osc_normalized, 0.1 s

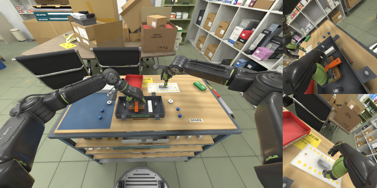R 633 -154 66, 2 3 -100, 100 2 2, 58, tips 15 10 124, 23 83 125, 6 83 125, -10 40 66, -22 39 60. L 454 27 37, -1 -1 -100, -3 100 -1, 5, tips 18 -33 106, 18 -62 108, 6 -45 63, -10 -42 56, -22 -42 51. Base. Head 0 46. Camera 104 -1 498, 69 0 -72, 0 -100 0

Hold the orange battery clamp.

[0.000, 0.000, 0.000, 0.000, 0.000, 0.000, -0.22, 0.000, 0.000, 0.000, 0.000, 0.000, 0.000, 0.000, 0.000, 0.000, 0.000, 0.000, 0.000, 0.000, 0.000, 0.000, -0.003, 0.000, 0.007, 0.000, 0.000, 0.000, 1.00, 0.000, 0.000, 0.000, 0.000, 0.000, 0.000, 0.000, 0.000, 0.000, 0.000, 0.000, 0.000, 0.000, 0.000, 0.000, 0.000, 0.000, 0.000, 0.000, 0.000]
